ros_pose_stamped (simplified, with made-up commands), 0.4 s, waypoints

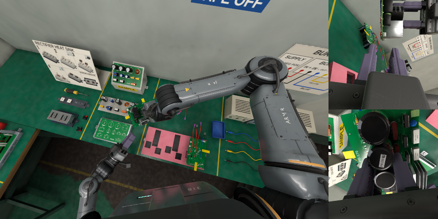R 404 63 241, 33 37 -87, -88 -22 -43, 34. L 286 164 196, 73 -69 0, -44 -46 77, 24. Base. Camera 212 -7 817, 31 -4 -95, -14 -99 0
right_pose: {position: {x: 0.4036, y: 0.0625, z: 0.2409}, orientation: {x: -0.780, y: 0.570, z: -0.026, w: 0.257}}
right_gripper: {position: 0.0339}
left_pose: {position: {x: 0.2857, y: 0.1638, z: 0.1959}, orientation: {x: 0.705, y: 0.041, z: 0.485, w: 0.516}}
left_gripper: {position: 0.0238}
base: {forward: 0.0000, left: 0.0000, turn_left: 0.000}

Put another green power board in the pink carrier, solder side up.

right_pose: {position: {x: 0.4038, y: 0.0623, z: 0.2417}, orientation: {x: -0.780, y: 0.570, z: -0.027, w: 0.257}}
right_gripper: {position: 0.0008}
left_pose: {position: {x: 0.3192, y: 0.1647, z: 0.2053}, orientation: {x: 0.698, y: 0.108, z: 0.441, w: 0.554}}
base: {forward: 0.0001, left: 0.0002, turn_left: 0.000}
